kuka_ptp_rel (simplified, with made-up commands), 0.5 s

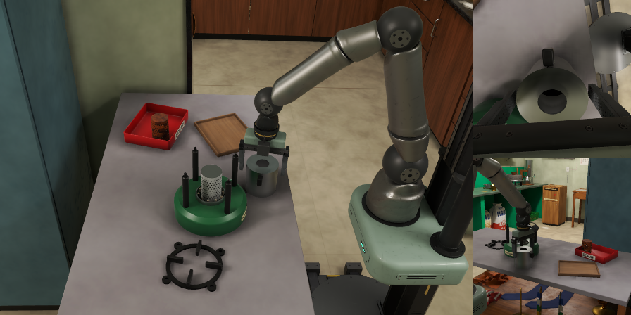R joints 5 11 -10 126 3 43 86, 411 -89 874, 0 0 -100, -98 21 0, 110. Torso joints 418. Base. Camera 575 994 1753, -6 -79 -61, -100 5 5

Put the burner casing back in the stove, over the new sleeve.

PTP_REL {A1 0.05, A2 0.38, A3 0.01, A4 0.18, A5 0.12, A6 -0.55, A7 -0.14}
GRIP(79.6)
